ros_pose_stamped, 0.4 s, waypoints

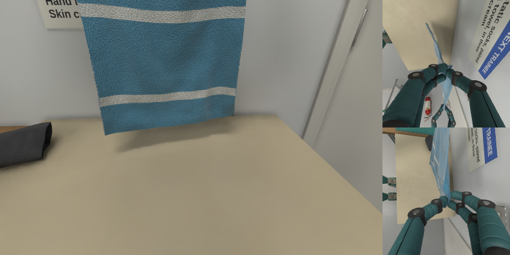R 566 -108 1264, 22 40 -89, 97 -1 24, 1, tips 0 -5 146, 12 17 144, -12 9 148. L 571 152 1257, 22 -39 -90, 97 0 24, 0, tips 0 7 146, 12 -5 146, -12 -7 147. Base. Head -3 29. Camera 199 -4 1057, 88 -4 -48, -5 -100 0
right_pose: {position: {x: 0.5656, y: -0.1080, z: 1.2639}, orientation: {x: -0.672, y: -0.702, z: -0.227, w: 0.059}}
right_gripper: {position: 0.0007}
right_thumb: {thumb_x: 0.0000, thumb_y: -0.0048, thumb_z: 0.1457}
right_index: {index_x: 0.0115, index_y: 0.0168, index_z: 0.1443}
right_middle: {middle_x: -0.0115, middle_y: 0.0092, middle_z: 0.1482}
left_pose: {position: {x: 0.5709, y: 0.1520, z: 1.2571}, orientation: {x: 0.706, y: 0.670, z: -0.055, w: 0.220}}
left_gripper: {position: 0.0000}
left_thumb: {thumb_x: 0.0000, thumb_y: 0.0074, thumb_z: 0.1456}
left_index: {index_x: 0.0115, index_y: -0.0050, index_z: 0.1464}
left_middle: {middle_x: -0.0115, middle_y: -0.0071, middle_z: 0.1466}
base: {forward: 0.0000, left: 0.0000, turn_left: 0.000}
head: {pan: -0.051, tilt: 0.499}

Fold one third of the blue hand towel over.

right_pose: {position: {x: 0.5666, y: -0.1091, z: 1.2639}, orientation: {x: -0.671, y: -0.702, z: -0.230, w: 0.056}}
right_gripper: {position: 0.0000}
right_thumb: {thumb_x: 0.0000, thumb_y: 0.0077, thumb_z: 0.1393}
right_index: {index_x: 0.0115, index_y: 0.0153, index_z: 0.1438}
right_middle: {middle_x: -0.0115, middle_y: -0.0058, middle_z: 0.1421}
left_pose: {position: {x: 0.5719, y: 0.1514, z: 1.2562}, orientation: {x: 0.707, y: 0.671, z: -0.054, w: 0.219}}
left_gripper: {position: 0.0004}
left_thumb: {thumb_x: 0.0000, thumb_y: -0.0055, thumb_z: 0.1392}
left_index: {index_x: 0.0115, index_y: 0.0045, index_z: 0.1420}
left_middle: {middle_x: -0.0115, middle_y: 0.0020, middle_z: 0.1428}
base: {forward: 0.0000, left: 0.0002, turn_left: 0.000}
head: {pan: -0.050, tilt: 0.498}
